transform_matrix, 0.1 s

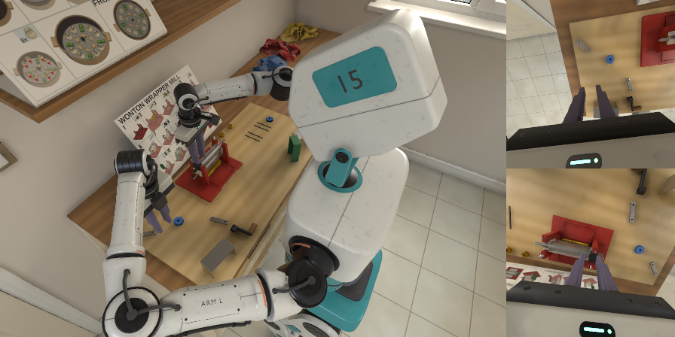R 549 -32 1021, 1 0 -100, -8 100 -1, 26. L 459 244 1049, 0 1 -100, 0 -100 -1, 26. Base. Camera 32 453 1773, 33 -55 -77, -86 -52 0
right matrix: -0.996 -0.084 0.006 0.549 -0.084 0.996 -0.005 -0.032 -0.005 -0.005 -1.000 1.021; gripper: 0.026
left matrix: 1.000 0.000 -0.003 0.459 0.000 -1.000 0.007 0.244 -0.003 -0.007 -1.000 1.049; gripper: 0.026
base: 0.000 0.000 0.000

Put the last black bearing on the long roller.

right matrix: -0.946 -0.323 0.000 0.526 -0.323 0.946 -0.008 -0.063 0.003 -0.008 -1.000 1.047
left matrix: 1.000 0.000 -0.002 0.458 0.000 -1.000 0.008 0.243 -0.002 -0.008 -1.000 1.050
